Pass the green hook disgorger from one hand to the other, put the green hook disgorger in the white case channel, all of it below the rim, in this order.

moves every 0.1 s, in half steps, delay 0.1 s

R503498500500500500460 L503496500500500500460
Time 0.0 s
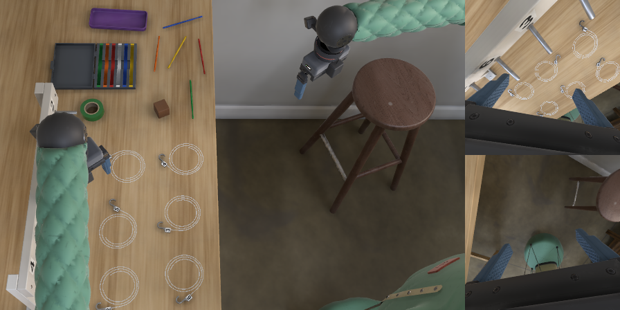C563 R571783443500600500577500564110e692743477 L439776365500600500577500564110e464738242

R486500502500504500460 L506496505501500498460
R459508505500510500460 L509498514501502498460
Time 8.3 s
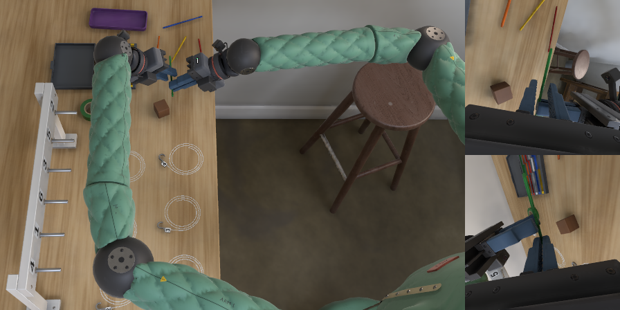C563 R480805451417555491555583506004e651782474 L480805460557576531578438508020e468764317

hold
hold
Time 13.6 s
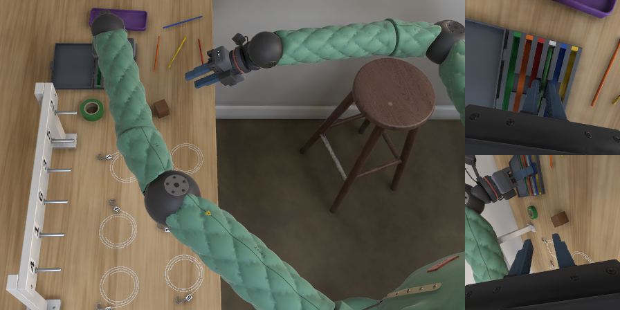C563 R493799452417555491555583506035e663779477 L440830485499597524600500506014e489764353

L503434485500500500526e515478513
L505414469
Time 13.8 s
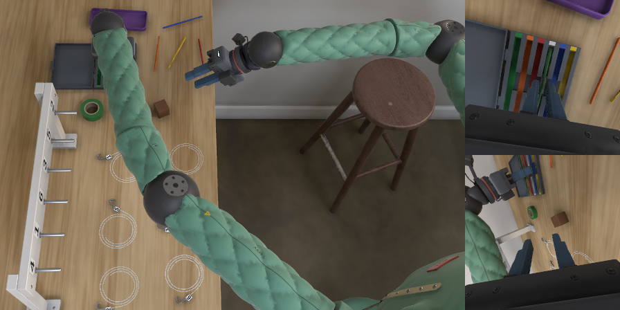C563 R493799452417555491555583506035e663779477 L440828484499597524600500506014e489762352

L502412457
L503432455500500500500
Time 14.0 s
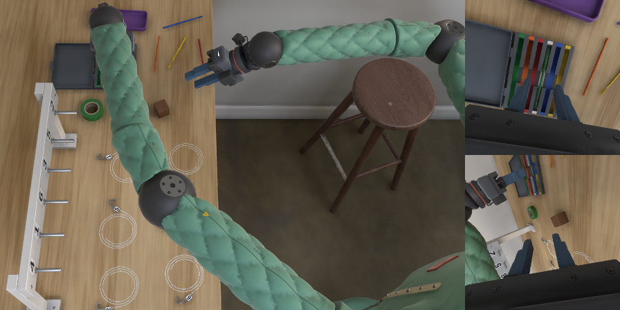C563 R493799452417555491555583506035e663779477 L441818482499597524600500506040e486756348

L503456465
hold
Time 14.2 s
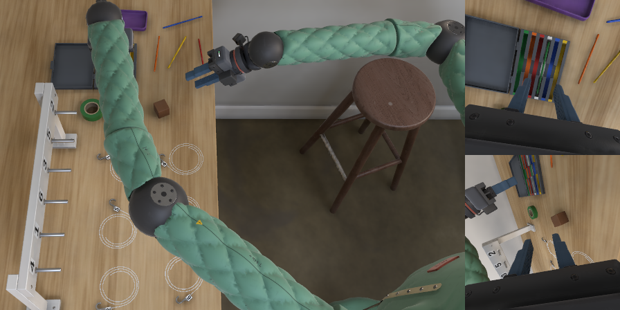C563 R493799452417555491555583506035e663779477 L441811477498597524600500506040e483751342

hold
L503498500
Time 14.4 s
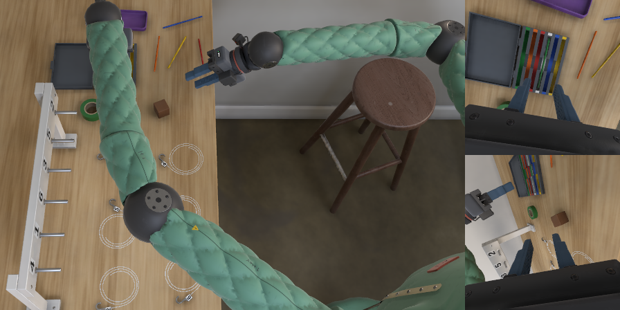C563 R493799452417555491555583506035e663779477 L441808475499597524600500506040e481750340

R501496498
hold
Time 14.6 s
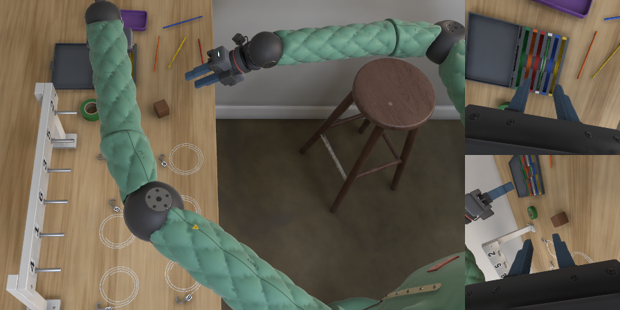C563 R493799452417555491555583506035e663779477 L441809476499597524600500506040e482750340

R502496497 L501496496
L502496494
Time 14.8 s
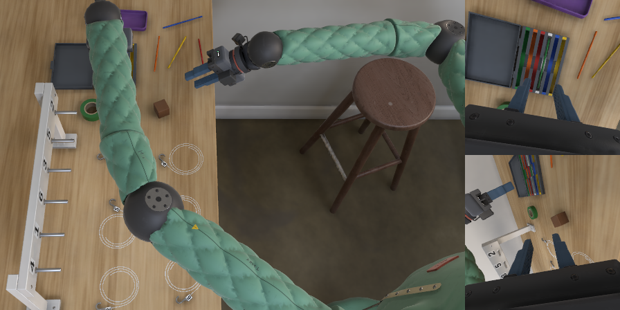C563 R493799452417555491555583506035e663779477 L441809475499597524600500506040e481750340

hold
hold
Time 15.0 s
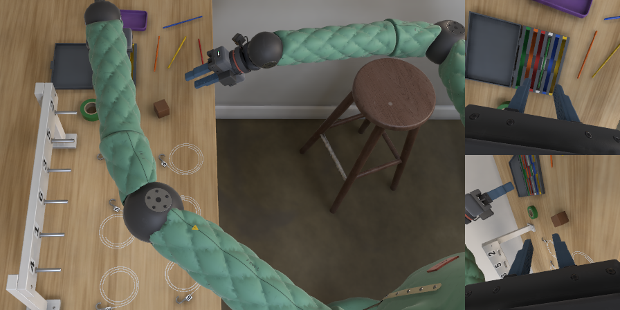C563 R493799452417555491555583506035e663779477 L441809475499597524600500506040e481750340

L501496498
hold
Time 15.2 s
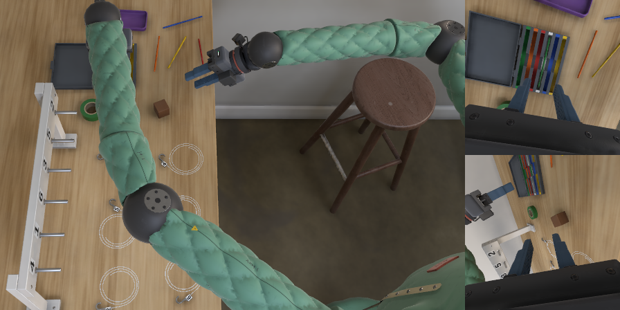C563 R493799452417555491555583506035e663779477 L441809475499597524600500506040e481750340

hold
hold
